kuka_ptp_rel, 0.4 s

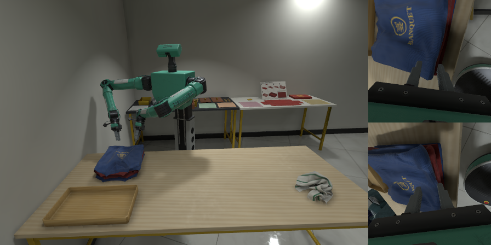R joints 85 74 -122 121 -117 28 115, 469 -305 137, 34 41 -85, -76 -40 -50, 33. L joints 76 -14 -114 100 45 -93 58, 400 -170 139, 55 5 -84, -75 -41 -52, 33. Torso joints 770. Base. Camera 1506 846 797, -83 -43 -35, -45 89 -3

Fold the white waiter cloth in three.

R: PTP_REL {A1 -1.63, A2 1.14, A3 3.25, A4 0.89, A5 1.41, A6 1.79, A7 -1.50}
L: PTP_REL {A1 0.82, A2 -0.13, A3 0.69, A4 0.54, A5 0.87, A6 -0.48, A7 0.02}
